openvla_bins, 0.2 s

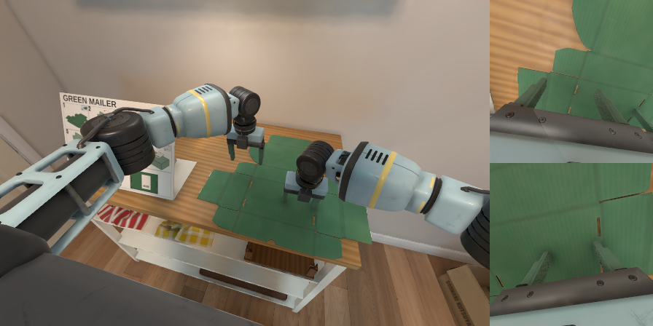R 174 125 615, 2 64 77, 97 17 -17, 80. L 6 -15 663, 4 73 68, 96 15 -22, 90. Base. Head 15 44. Camera 533, 0 -72 -69

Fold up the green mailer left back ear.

128 129 129 128 128 128 185 127 133 150 128 130 130 209 128 128 128 128 128
